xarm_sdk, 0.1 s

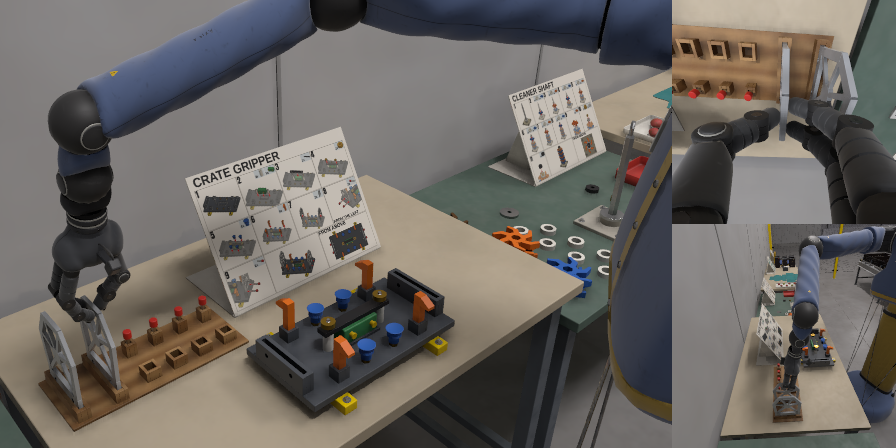R 976 17 182, 20 -8 -98, 49 87 3, 6, tips 0 -15 177, 15 13 178, -15 13 179. Base. Camera 273 826 919, 27 -82 -50, -95 -32 1
arm.set_servo_cartesian([975.6, 16.6, 181.7, 178.5, 12.2, 150.0])
arm.set_gripper_position(32)
arm.move_thumb(0.0, -15.2, 176.7)
arm.move_index(15.2, 12.9, 178.2)
arm.move_middle(-15.2, 13.1, 178.6)
base.move(0.0, 0.0, 0.0)

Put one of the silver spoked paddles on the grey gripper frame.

arm.set_servo_cartesian([975.7, 16.6, 181.3, 178.5, 12.2, 150.0])
arm.set_gripper_position(0)
arm.move_thumb(0.0, 5.8, 167.7)
arm.move_index(15.2, -0.1, 172.3)
arm.move_middle(-15.2, -1.9, 171.6)
